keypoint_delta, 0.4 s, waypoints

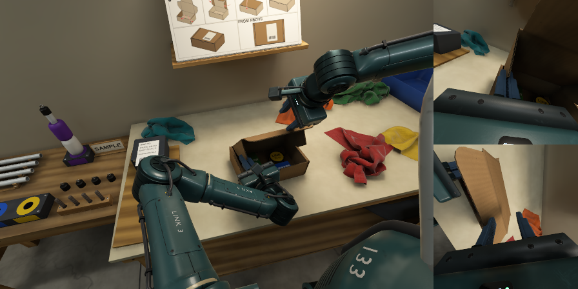R 174 360 456, -14 86 48, -23 -50 83, 44. L 53 496 435, -34 14 93, 93 -8 36, 2. Base. Camera 600, -5 70 71, 100 7 0

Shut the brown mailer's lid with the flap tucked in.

R500544505501503496499499504 L500498501496505498504505501
